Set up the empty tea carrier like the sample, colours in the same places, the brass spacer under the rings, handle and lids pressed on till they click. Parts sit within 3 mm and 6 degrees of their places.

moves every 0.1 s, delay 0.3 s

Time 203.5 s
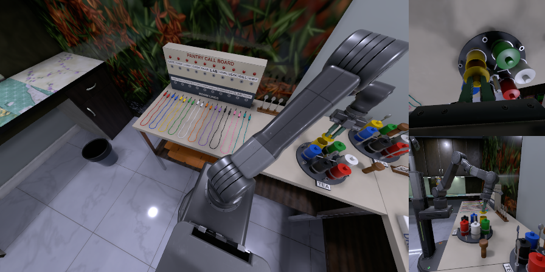C555 R654641347486597479583500445014e586539330

R499511499
R499510499
R498511499
R498514499
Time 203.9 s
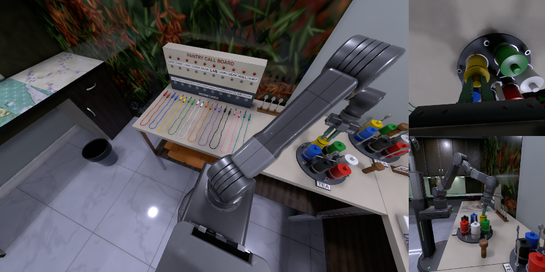C555 R653649348486597479583500444014e588543332

R499513500
R499513500
hold
hold
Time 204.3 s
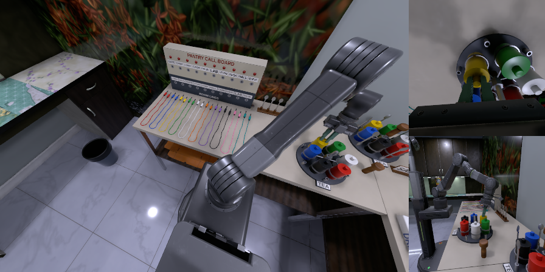C555 R654650348486597479583500445014e590544333

R498505499
R499498499
R499496499
hold
R499498498
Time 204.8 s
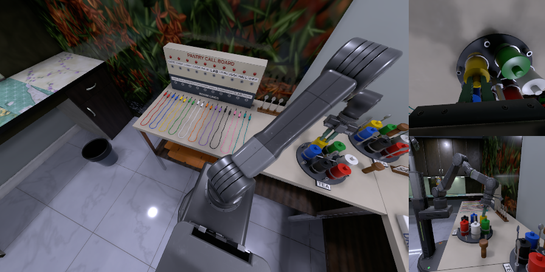C555 R654650348486597479583500445014e589543333

R499500499500500500517
R499501499
hold
hold
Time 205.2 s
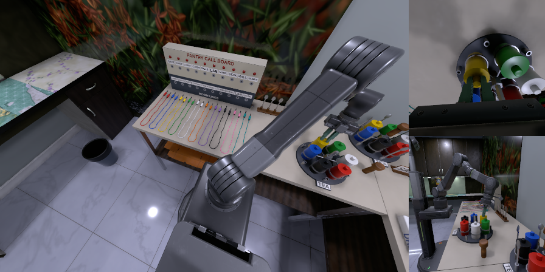C555 R654650347486597479583500445014e589543332

hold
hold
hold
hold
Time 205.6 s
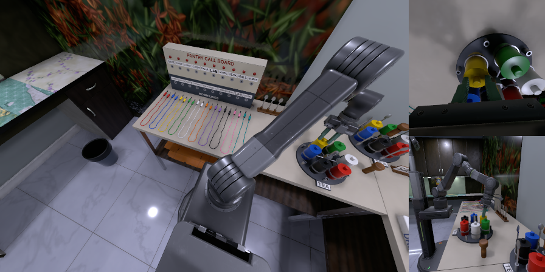C555 R654650347486597479583500444031e589543332

R499489500
R500480499
R505477496501501499500
R513480491502502498533
R526486483503503498500
R537493477504503497500
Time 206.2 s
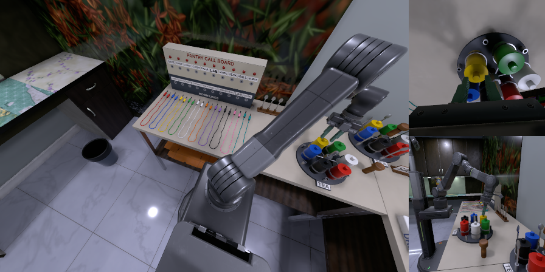C555 R654645347486597479583500444031e588542331

R543498473505504497500
R545499472505504496500
R546500472504504496500
R546500472504504496500
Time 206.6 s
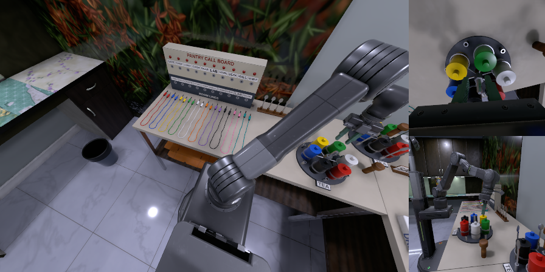C555 R667640339489598485581500441035e592543326

R546500472505504495500
R545501472505504495500
R543502473504504496500
R538505476504504496500
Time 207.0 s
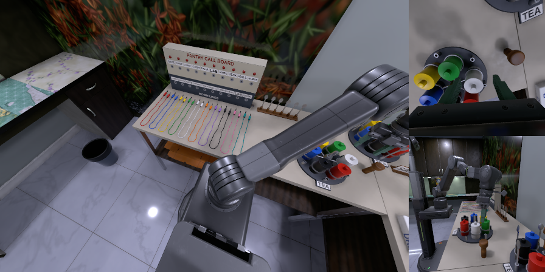C555 R688640327493599492577500436064e603552319

R527508483
R515509489502501497500
R506506496501501498500
hold
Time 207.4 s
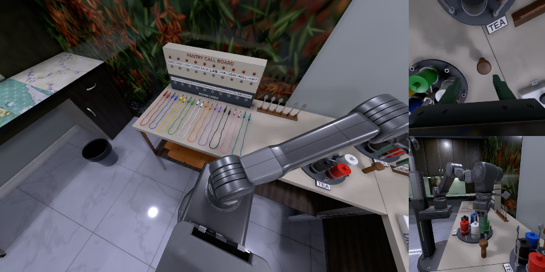C555 R706642316498600499573500431064e614568312

hold
hold
R498508499
R498519499
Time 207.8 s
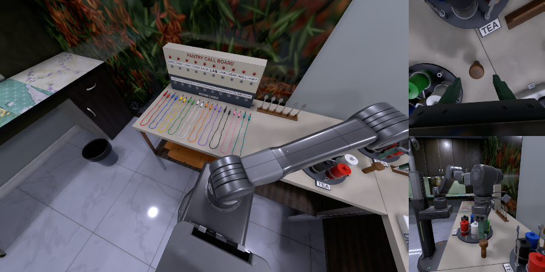C555 R709645315500600500572500431064e617573310

R499529500
R499532500
R498528500
R498518499
R498508499
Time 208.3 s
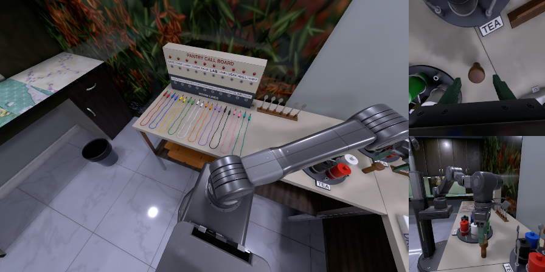C555 R709652315500600500572500431064e617575310

R499502499
hold
R499499500500500500463
hold
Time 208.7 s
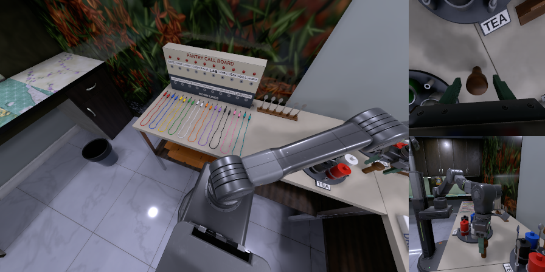C555 R708661315500600500572500431064e619579311

hold
hold
hold
hold
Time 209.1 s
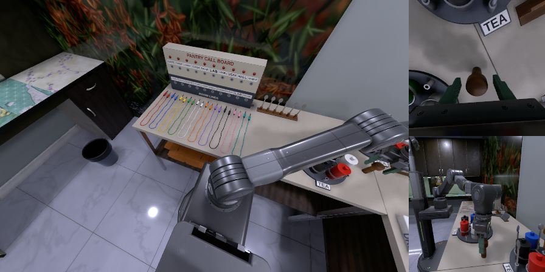C555 R709661315500600500572500431064e619579311

hold
hold
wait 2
R498488499
R498476499
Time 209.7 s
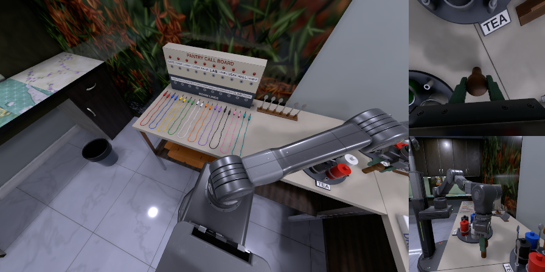C555 R709661315500600500572500431037e619579311

R495464500
R491458502
R484455504
R476457505
R467463508
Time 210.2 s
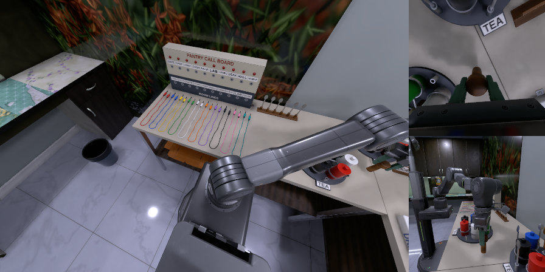C555 R708653315500600500572500431037e617574310

R461471510
R455478511
R450482512
R447485513
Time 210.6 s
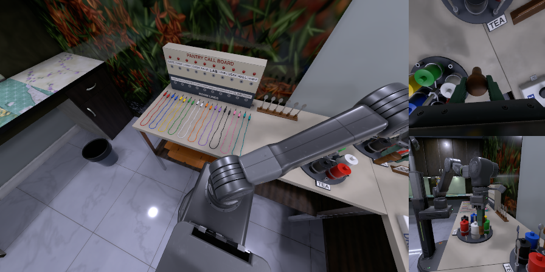C555 R698635317500600500572500431037e608556311

R447487513
R449490513
R453493512
R465500508
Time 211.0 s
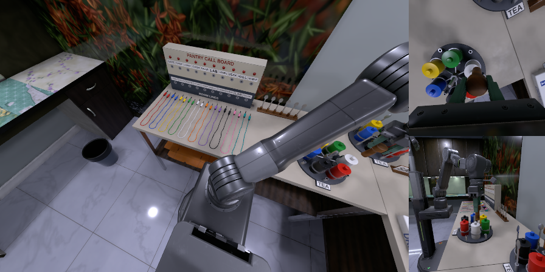C555 R678627323501600500572499431037e591536311

R479505505
R491505502
R496501500
hold
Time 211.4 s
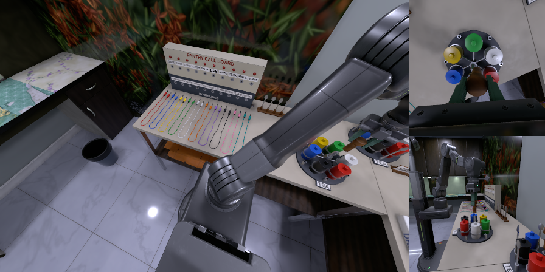C555 R659625328500600500572499431037e578525312

hold
R499507500
R499514500
R499515500
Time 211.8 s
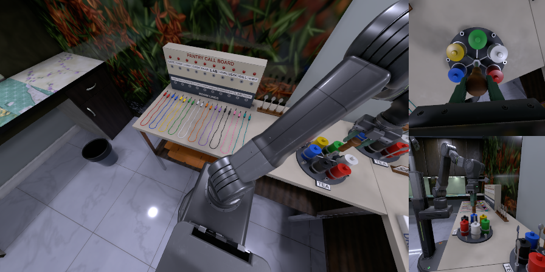C555 R657626328500600500572500431037e577524312

R499513500
R499514500
R499515500
R499513500
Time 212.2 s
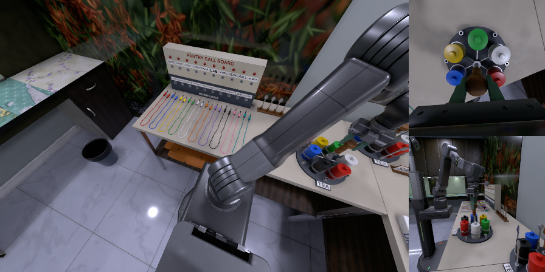C555 R657632329500600500572500431037e578526313

R498510499
R498509499
R499509499
R498512500
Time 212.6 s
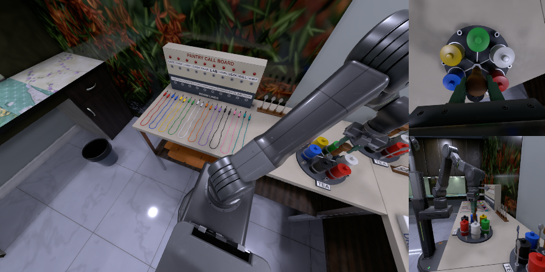C555 R657638329500600500572500431037e581528314

R498516500
hold
R498514500
hold
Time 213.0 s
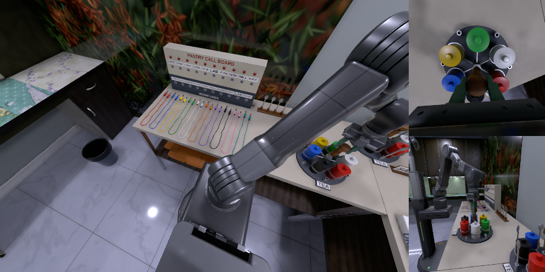C555 R658639329501600500572499431038e582528314

hold
R498506500
R498501500500500501517
R498499500
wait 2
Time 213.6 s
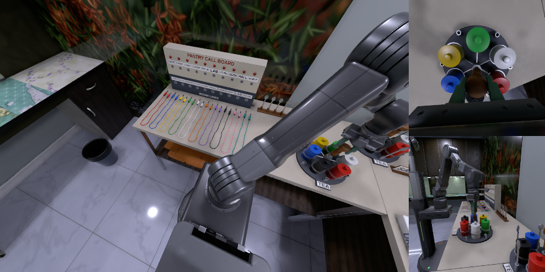C555 R657640329501600500572499431038e582529315

hold
R499499499
hold
hold
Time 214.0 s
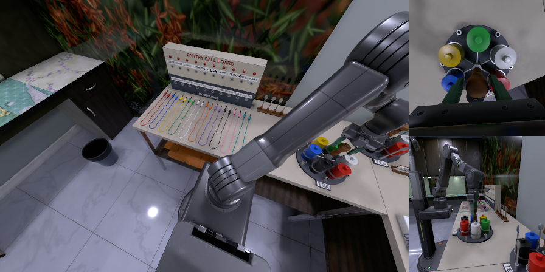C555 R657640329500600500572500431055e582528314

hold
R499489500
R499477500
R498467501500496499500
R497462503501492499473
R493464511502488498500
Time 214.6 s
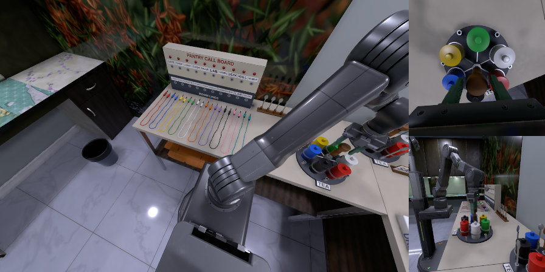C555 R657637329500600500572500431055e581528314

R488471519503484498500
R483483528504482498500
R481494533504481498500
R480501535504481498500
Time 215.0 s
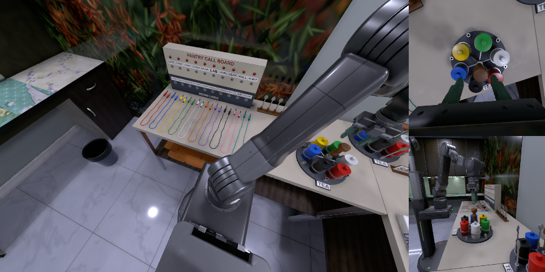C555 R655622332502600502581499442055e574523312

R479504535504482499500
R479505535504482499500
R478505535505481499500
R478504534505481499500
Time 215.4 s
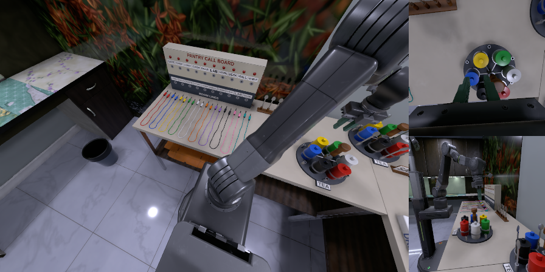C555 R648620345503600508593500464028e568519314

R478504534505482500500
R478505535505482500500
R478505535504481500500
R478504534504481501500
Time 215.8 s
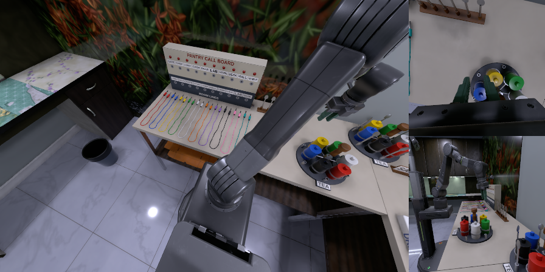C555 R640622360502599515600500491028e564519319

R478504534505482501500
R478505534505482501500
R477505534504481501500
R477504534504481502500
